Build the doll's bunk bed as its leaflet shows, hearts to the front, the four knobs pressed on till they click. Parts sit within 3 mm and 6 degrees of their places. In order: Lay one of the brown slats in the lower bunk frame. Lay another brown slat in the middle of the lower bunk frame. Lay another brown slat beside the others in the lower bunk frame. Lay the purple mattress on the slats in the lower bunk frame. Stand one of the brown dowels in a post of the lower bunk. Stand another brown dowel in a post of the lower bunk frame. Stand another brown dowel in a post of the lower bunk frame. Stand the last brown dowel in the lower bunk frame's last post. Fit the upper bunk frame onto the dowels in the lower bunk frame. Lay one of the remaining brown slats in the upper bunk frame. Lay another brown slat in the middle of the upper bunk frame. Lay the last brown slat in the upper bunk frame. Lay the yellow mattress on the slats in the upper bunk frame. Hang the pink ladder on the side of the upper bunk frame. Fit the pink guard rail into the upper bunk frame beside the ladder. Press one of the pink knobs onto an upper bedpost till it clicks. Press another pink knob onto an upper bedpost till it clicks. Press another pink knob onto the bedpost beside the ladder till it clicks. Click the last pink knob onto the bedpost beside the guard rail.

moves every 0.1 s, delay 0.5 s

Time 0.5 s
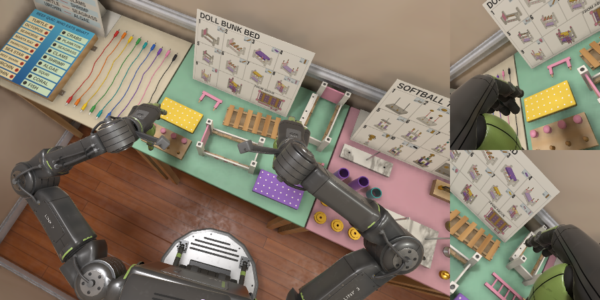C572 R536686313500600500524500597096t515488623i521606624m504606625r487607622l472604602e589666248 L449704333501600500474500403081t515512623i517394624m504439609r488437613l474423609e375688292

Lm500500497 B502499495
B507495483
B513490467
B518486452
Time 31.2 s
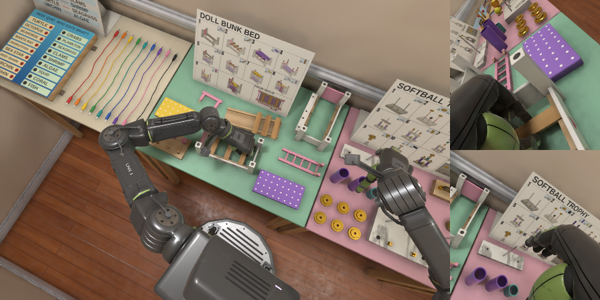C572 R593686295500600500559500581096t515488623i521606624m504606625r487607622l472604602e619666215 L517758330514599495407515534007t516469624i516439625m507455563r490458556l478458551e417711324

hold
Lt500501500i500497500m500500502r500501502l500501501
Lm500500506r500501506l501502505
Lm499500507r500501506l500502504
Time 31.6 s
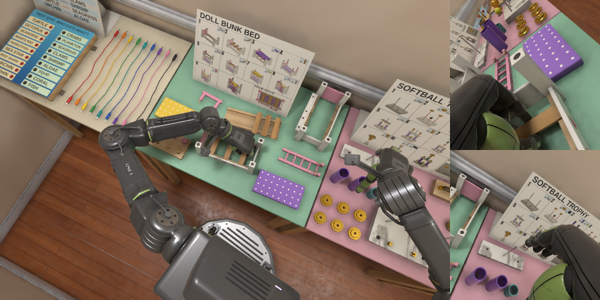C572 R593686295500600500559500581096t515488623i521606624m504606625r487607622l472604602e619666215 L517758330514599495407515534010t516471624i516437626m507455563r490458556l478458551e417711324

Li499499500m500501504l501502504
Lm500500502r500500502l500501504
Lm500500502r500500502l501500504
Lr500500502
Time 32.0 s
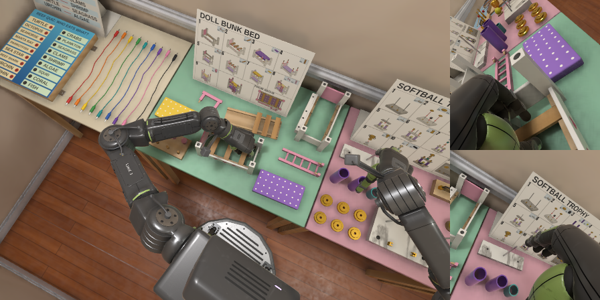C572 R593686295500600500559500581096t515488623i521606624m504606625r487607622l472604602e619666215 L517758330514599495407515534014t516474624i516434626m507455565r490459558l478459552e417711324

Lm500500502r500500502
Lm500500502r500500502l500500501
L500497499m500500502
L499489499501501500500m500500502
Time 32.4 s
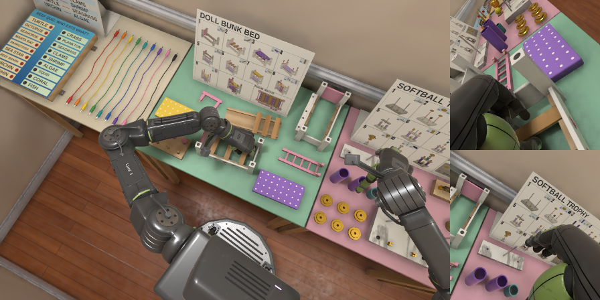C572 R593686295500600500559500581096t515488623i521606624m504606625r487607622l472604602e619666215 L517758330514599495407515534014t516473624i515433626m507456570r490459563l479461558e417711324

L498479499501503500500
L500466498502510501500m500500501
L503456496503517501500e516492512
L508452493503522501500e526492517
L513452488503525502500t499508501i500493500
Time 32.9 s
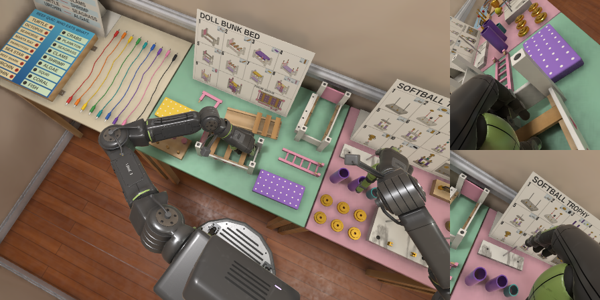C572 R593686296500600500559500581096t515488623i521606624m504606625r487607622l472604602e619666215 L517756330515599496408515535014t516473624i515432626m507456573r490460566l479461560e417710324

L519458481504527502500t499519501i500481500
L524466476504528502500t500530500i500471500
L528476473503528502500t500529499i500472499
L531486471503527502500
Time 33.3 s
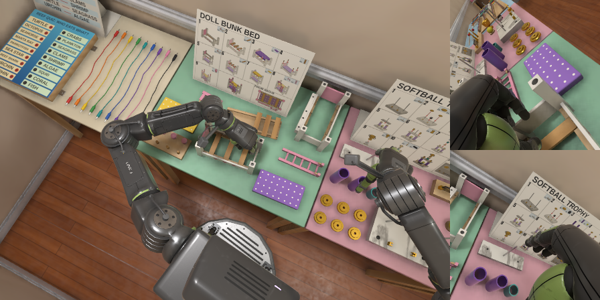C572 R593686296500600500559500581096t515488623i521606624m504606625r487607622l472604602e619666215 L518739329513599496418513555014t516473624i515433626m507456574r490460566l479461560e423707329

L533495469503527502500
L533501469502527502500e558495501
L532507469502527502500e557496496
L531514470502527502500
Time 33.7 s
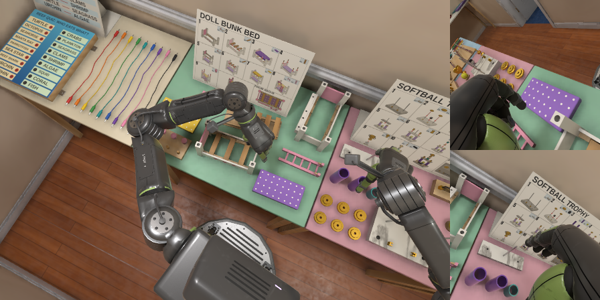C572 R593686295500600500559500581096t515488623i521606624m504606625r487607622l472604602e619666215 L528724320509600497447507585057t515502625i515404626m507456574r490460566l479461560e446705337

L528524473502527502500
L523533477502526501500
L516539483501524501500e533507486
L510539490501520501500e524503489
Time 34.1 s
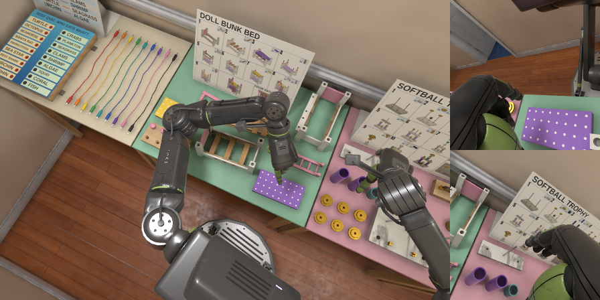C572 R594687295500600500559500581096t515488623i521606624m504606625r487607622l472604602e619666215 L542725306504600499486502599068t515510624i515397625m507456574r490460566l479461560e472704337

L504531495501514501500e513498494
L500520498500508500500e506496498
L499509500500504500500
L499502500500501500500
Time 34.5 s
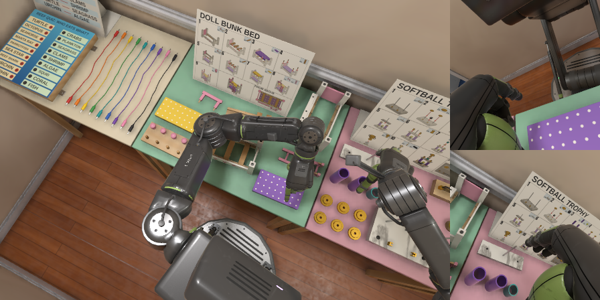C572 R594686295500600500559500581096t515488623i521606624m504606625r487607622l472604602e619666215 L553739296501600500526500597068t515510624i515397625m507456574r490460566l479461560e491707331

hold
hold
hold
hold
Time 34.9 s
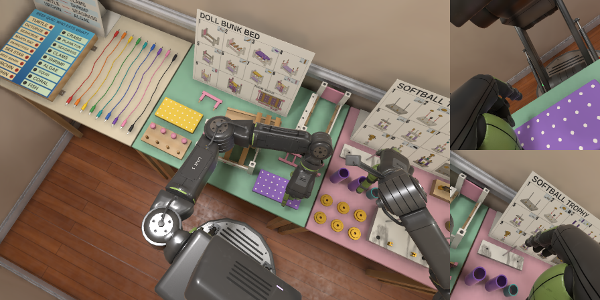C572 R594686295500600500559500581096t515488623i521606624m504606625r487607622l472604602e619666215 L554749295500600500540500592068t515510624i515397625m507456574r490460566l479461560e496707329

L498499500
L497499500
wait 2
L499500500
L496506502
L491514504
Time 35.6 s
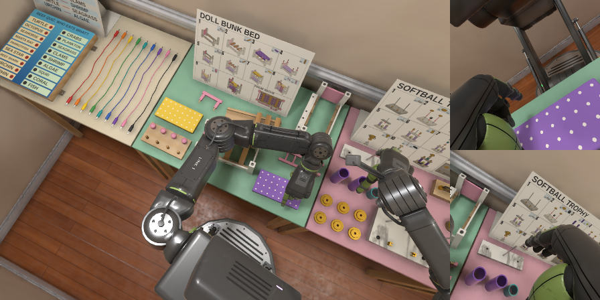C572 R594686295500600500559500581096t515488623i521606624m504606625r487607622l472604602e619666215 L554749295500600500540500592068t515510624i515397625m507456574r490460566l479461560e495707329

L487523506
L486528507500499499500
L490525505
L495518502
